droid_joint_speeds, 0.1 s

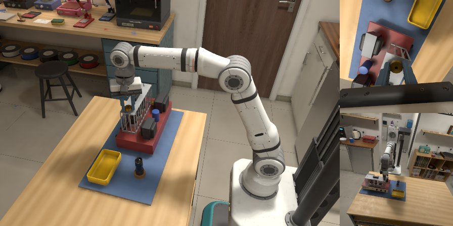R joints 1 23 70 0 87 -114, 623 -12 1054, 0 0 -100, 92 39 0, 26. Torso joints 339. Base. Camera 315 731 1698, 14 -75 -65, -98 -21 2

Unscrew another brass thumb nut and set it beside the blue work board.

[0.00, 0.00, -0.02, 0.00, 0.01, -1.39, 0.87, 0.000, 0.000, 0.000, 0.00]
